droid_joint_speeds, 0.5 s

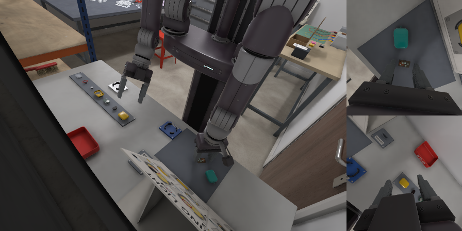R joints -16 10 52 109 1 -25 -42, 435 -82 978, 55 15 -82, 72 -58 38, 70. L joints 11 49 13 113 -3 6 -142, 388 257 879, -1 0 -100, 72 -69 -1, 46. Torso joints 797. Base. Camera 752 311 1414, -60 -36 -72, -63 77 14

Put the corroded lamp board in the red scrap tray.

[0.00, 0.00, 0.00, 0.00, 0.00, 0.00, 0.00, 0.26, 0.01, 0.09, 0.02, -0.06, 0.17, -0.06, -0.17, 0.57, 0.000, 0.000, 0.000, 0.000]
